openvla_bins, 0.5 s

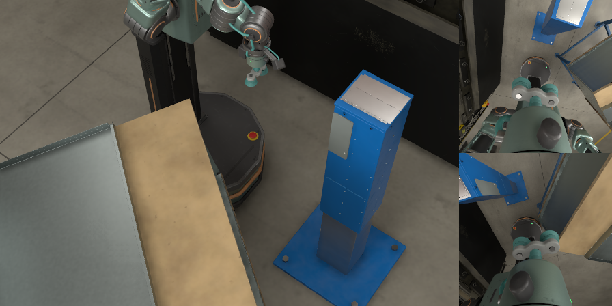R 71 -201 1827, 3 57 82, -61 66 -43, 40. L 273 -574 1944, 3 57 82, -61 66 -43, 40. Camera 2709, -3 -57 -82

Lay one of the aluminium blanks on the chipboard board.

206 124 184 128 128 128 255 129 127 129 128 128 128 255
